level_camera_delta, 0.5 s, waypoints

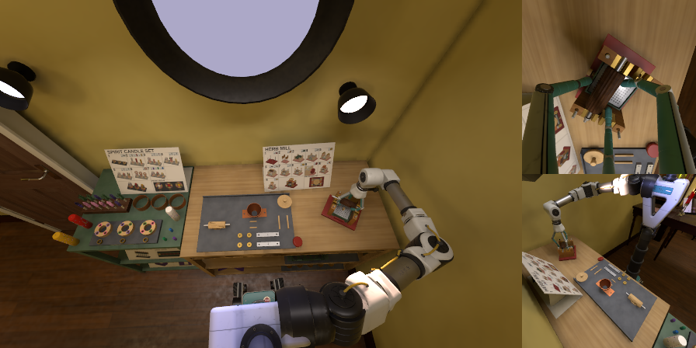R 482 1087 499, -1 100 0, -48 0 -88, 68, tips 0 -45 200, 29 15 199, -38 20 200. Base. Camera 1184, -1 84 54, 100 1 0

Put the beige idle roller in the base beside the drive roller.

R499499502500500500506t500501499i508507500m501500500 B500500500
